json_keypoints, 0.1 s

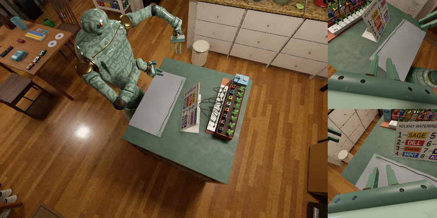R 431 61 1151, 54 46 -71, 65 -76 -1, 23. L 463 300 1153, 35 -62 -70, -88 -48 0, 22. Base. Camera 852 -563 2093, -26 34 -90, 89 44 -9
{"right": {"points": [366.7, 5.4, 1235.9, 417.3, 77.0, 1151.3, 444.7, 44.6, 1150.9]}, "left": {"points": [421.4, 374.8, 1237.3, 444.6, 290.0, 1153.0, 481.5, 310.3, 1153.2]}, "base": [0.0, 0.0, 0.000]}

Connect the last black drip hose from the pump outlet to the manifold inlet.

{"right": {"points": [369.2, 0.8, 1235.2, 419.5, 72.8, 1150.8, 446.9, 40.4, 1150.2]}, "left": {"points": [423.7, 370.2, 1237.8, 446.7, 285.8, 1153.1, 483.6, 306.2, 1153.3]}, "base": [19.3, -41.3, 0.022]}
